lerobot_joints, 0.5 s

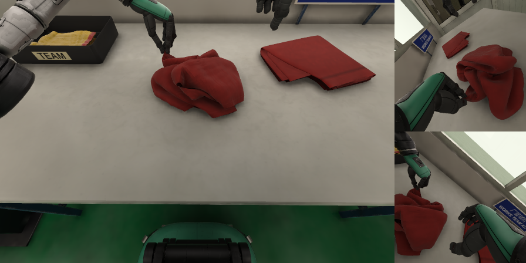R joints 147 50 -107 108 -89 72 -125, 560 -141 1019, -1 5 -100, 100 8 -1, 57, tips 15 11 125, 21 83 125, 4 83 125, -13 83 122, -28 86 109. L joints 100 21 -65 45 104 -83 -54, 679 99 883, -8 -5 -100, -22 98 -4, 0, tips 16 -38 125, 22 -52 126, 2 -49 125, -12 -47 122, -28 -49 109. Torso joints 130. Base. Head 0 41. Camera 202 0 1148, 54 0 -84, 0 -100 0
{"right_j1.pos": 147.1, "right_j2.pos": 50.2, "right_j3.pos": -107.0, "right_j4.pos": 107.9, "right_j5.pos": -88.7, "right_j6.pos": 71.7, "right_j7.pos": -125.3, "right_grip.pos": 60, "right_thumb_x.pos": 14.6, "right_thumb_y.pos": 10.8, "right_thumb_z.pos": 124.6, "right_index_x.pos": 20.7, "right_index_y.pos": 83.2, "right_index_z.pos": 125.0, "right_middle_x.pos": 3.8, "right_middle_y.pos": 82.9, "right_middle_z.pos": 125.0, "right_ring_x.pos": -12.8, "right_ring_y.pos": 83.3, "right_ring_z.pos": 121.7, "right_little_x.pos": -27.9, "right_little_y.pos": 85.6, "right_little_z.pos": 109.2, "left_j1.pos": 100.5, "left_j2.pos": 20.9, "left_j3.pos": -64.9, "left_j4.pos": 44.5, "left_j5.pos": 104.2, "left_j6.pos": -83.2, "left_j7.pos": -54.2, "left_grip.pos": 0, "left_thumb_x.pos": 16.3, "left_thumb_y.pos": -38.5, "left_thumb_z.pos": 125.0, "left_index_x.pos": 22.1, "left_index_y.pos": -51.8, "left_index_z.pos": 126.1, "left_middle_x.pos": 2.0, "left_middle_y.pos": -49.3, "left_middle_z.pos": 125.0, "left_ring_x.pos": -12.3, "left_ring_y.pos": -46.8, "left_ring_z.pos": 121.9, "left_little_x.pos": -27.6, "left_little_y.pos": -49.1, "left_little_z.pos": 109.3, "t1.pos": 130.1, "forward.pos": 0.0, "left.pos": 0.0, "turn_left.pos": 0.0, "pan.pos": 0.0, "tilt.pos": 41.1}

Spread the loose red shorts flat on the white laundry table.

{"right_j1.pos": 147.1, "right_j2.pos": 50.2, "right_j3.pos": -107.1, "right_j4.pos": 107.9, "right_j5.pos": -88.8, "right_j6.pos": 71.7, "right_j7.pos": -125.3, "right_grip.pos": 59, "right_thumb_x.pos": 14.7, "right_thumb_y.pos": 11.5, "right_thumb_z.pos": 124.5, "right_index_x.pos": 20.6, "right_index_y.pos": 83.3, "right_index_z.pos": 125.0, "right_middle_x.pos": 3.9, "right_middle_y.pos": 82.5, "right_middle_z.pos": 125.0, "right_ring_x.pos": -12.8, "right_ring_y.pos": 82.9, "right_ring_z.pos": 121.7, "right_little_x.pos": -27.8, "right_little_y.pos": 85.6, "right_little_z.pos": 109.2, "left_j1.pos": 103.5, "left_j2.pos": 26.3, "left_j3.pos": -64.0, "left_j4.pos": 48.8, "left_j5.pos": 107.1, "left_j6.pos": -83.1, "left_j7.pos": -48.6, "left_grip.pos": 0, "left_thumb_x.pos": 20.0, "left_thumb_y.pos": -76.1, "left_thumb_z.pos": 105.2, "left_index_x.pos": 18.8, "left_index_y.pos": -29.5, "left_index_z.pos": 115.7, "left_middle_x.pos": 4.5, "left_middle_y.pos": -40.3, "left_middle_z.pos": 120.2, "left_ring_x.pos": -12.3, "left_ring_y.pos": -46.8, "left_ring_z.pos": 121.9, "left_little_x.pos": -28.0, "left_little_y.pos": -48.6, "left_little_z.pos": 109.3, "t1.pos": 130.3, "forward.pos": 0.1, "left.pos": 0.2, "turn_left.pos": 0.0, "pan.pos": 0.0, "tilt.pos": 41.1}
